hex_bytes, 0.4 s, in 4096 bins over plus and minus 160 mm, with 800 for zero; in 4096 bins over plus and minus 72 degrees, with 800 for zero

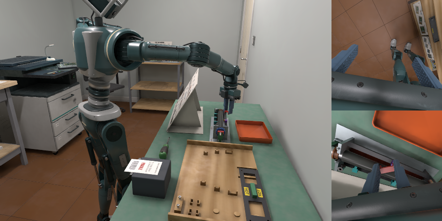R 327 429 1135, 0 100 -1, 43 0 -90, 27. L -265 262 1661, 0 100 0, 62 0 -78, 110. Base. Camera 532, 0 35 94, 100 1 0

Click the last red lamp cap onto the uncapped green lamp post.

9D24597827FA7FE4B2FFF800800800800800800000800800800
